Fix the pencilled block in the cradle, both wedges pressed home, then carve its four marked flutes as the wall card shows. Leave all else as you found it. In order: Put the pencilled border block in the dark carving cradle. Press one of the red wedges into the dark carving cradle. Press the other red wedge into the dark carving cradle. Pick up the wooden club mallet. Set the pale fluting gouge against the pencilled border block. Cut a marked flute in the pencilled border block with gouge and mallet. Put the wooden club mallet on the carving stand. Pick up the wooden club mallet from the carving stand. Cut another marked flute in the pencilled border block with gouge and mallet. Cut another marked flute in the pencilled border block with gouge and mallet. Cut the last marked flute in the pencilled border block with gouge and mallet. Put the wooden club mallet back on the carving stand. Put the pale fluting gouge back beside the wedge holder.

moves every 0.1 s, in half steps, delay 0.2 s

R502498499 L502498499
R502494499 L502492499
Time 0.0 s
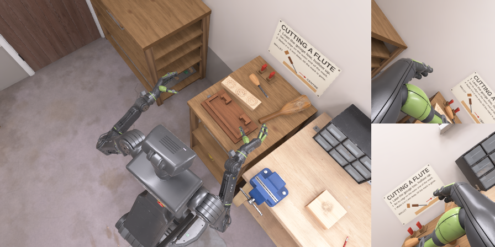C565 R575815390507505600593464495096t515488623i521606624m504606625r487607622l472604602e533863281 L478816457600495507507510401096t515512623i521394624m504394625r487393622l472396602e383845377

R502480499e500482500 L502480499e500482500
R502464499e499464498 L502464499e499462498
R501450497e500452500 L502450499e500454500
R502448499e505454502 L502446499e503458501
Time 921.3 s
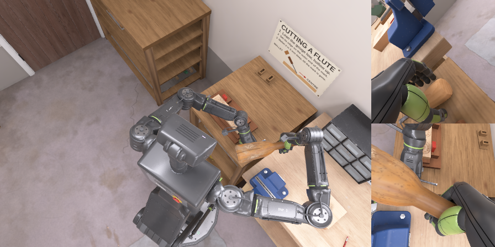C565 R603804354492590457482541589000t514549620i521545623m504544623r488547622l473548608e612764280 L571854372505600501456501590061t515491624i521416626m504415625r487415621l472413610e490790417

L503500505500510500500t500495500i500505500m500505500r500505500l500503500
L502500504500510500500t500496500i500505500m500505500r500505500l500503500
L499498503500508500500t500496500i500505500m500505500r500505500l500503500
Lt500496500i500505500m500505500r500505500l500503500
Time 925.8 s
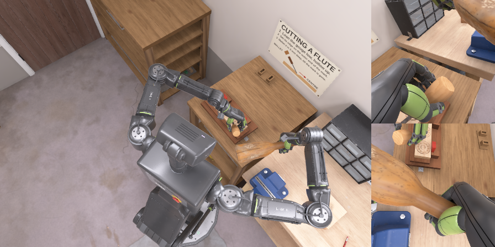C565 R603804354492590457482541589000t514549620i521545623m504544623r488547622l473548608e612764279 L555823389504592461400504499032t515479624i521431626m504432625r488436621l472436610e459766435

L496504500
hold
hold
hold
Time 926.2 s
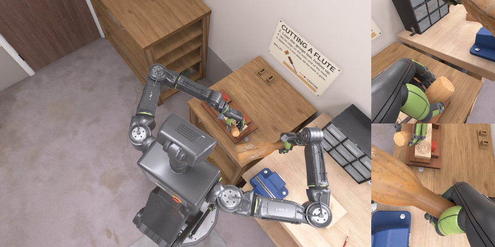C565 R603804354492590457482541589000t514549620i521545623m504544623r488547622l473548608e612764279 L554825390505592460400503495032t515479624i521431626m504432625r488436621l472436610e458766435

hold
L496500502
L497502504
L497502504
L496502502
L496506502
L497508499
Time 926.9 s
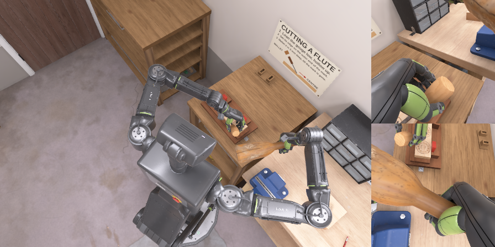C565 R603804354492590457482541589000t514549620i521545623m504544623r488547622l473548608e612764279 L555826391505592460400503495032t515479624i521431626m504432625r488436621l472436610e458767435

L497504499
hold
hold
hold
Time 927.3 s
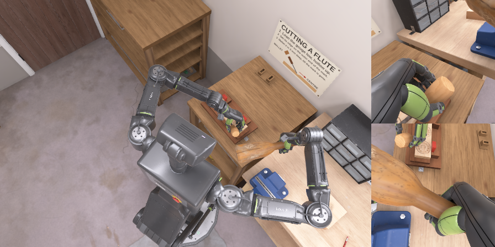C565 R603804354492590457482541589000t514549620i521545623m504544623r488547622l473548608e612764279 L555827391504592460400503495032t515479624i521431626m504432625r488436621l472436610e458768435

R507494505
R516494509 L495496498
R517494511501498502500
R512494509
R505494504
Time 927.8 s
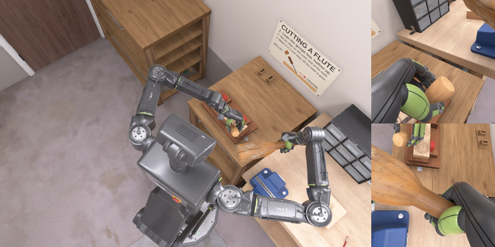C565 R605804355492590457482541589000t514549620i521545623m504544623r488547622l473548608e612764281 L554827391505592460400503495032t515479624i521431626m504432625r488436621l472436610e458768435

hold
hold
hold
hold
